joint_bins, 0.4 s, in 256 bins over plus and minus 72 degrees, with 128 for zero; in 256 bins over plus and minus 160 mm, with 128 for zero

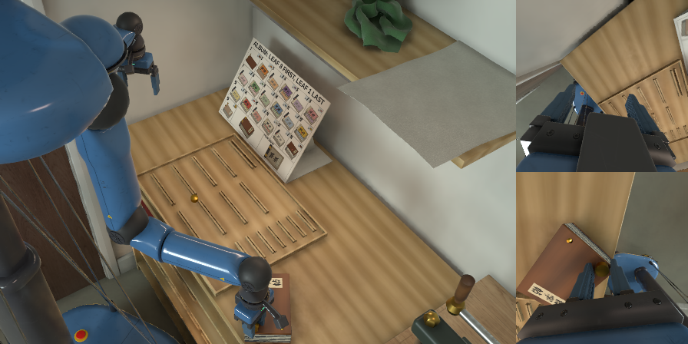R joints 87 -6 100 0 -94 -167, 100 -533 868, 0 0 -100, -99 16 0, 31. L joints -10 30 80 0 -110 25, 596 125 1025, 0 0 -100, 26 -96 0, 94. Torso joints 806. Base. Camera -533 -852 2136, 63 31 -72, 45 -89 1

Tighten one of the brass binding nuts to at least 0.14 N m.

128 128 128 128 128 128 46 128 128 128 128 128 128 255 128 128 128 128
